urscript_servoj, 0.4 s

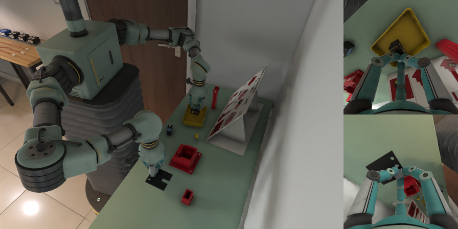R joints 99 54 -111 123 -120 90 109, 410 -260 159, 0 0 -100, -37 93 0, 12, tips 0 -14 146, 11 6 146, -13 7 146. L joints 71 43 -85 108 -138 105 114, 462 207 86, 0 0 -100, 14 99 0, 3, tips 0 7 146, 9 -5 146, -10 -5 147. Torso joints 415. Base. Camera 639 -656 860, -26 68 -69, 94 33 -3
servoj([1.7328, 0.9480, -1.9376, 2.1401, -2.0898, 1.5764, 1.9054]) # right
rq_move(233) # right
set_thumb([0.000, -0.014, 0.146]) # right
set_index([0.011, 0.006, 0.146]) # right
set_middle([-0.013, 0.007, 0.146]) # right
servoj([1.2426, 0.7525, -1.4876, 1.8802, -2.4165, 1.8242, 1.9879]) # left
rq_move(250) # left
set_thumb([0.000, 0.007, 0.146]) # left
set_index([0.009, -0.005, 0.146]) # left
set_middle([-0.010, -0.005, 0.147]) # left
set_torso([0.415])
set_base([0.000, 0.000, 0.0000])

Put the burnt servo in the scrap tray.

rq_move(255) # right
set_thumb([-0.001, -0.005, 0.142]) # right
set_index([0.005, 0.001, 0.143]) # right
set_middle([-0.003, -0.002, 0.140]) # right
servoj([1.2098, 0.7637, -1.4718, 1.8755, -2.4140, 1.7849, 1.9880]) # left
rq_move(255) # left
set_thumb([0.000, 0.001, 0.143]) # left
set_index([-0.004, 0.000, 0.139]) # left
set_middle([0.004, 0.000, 0.140]) # left
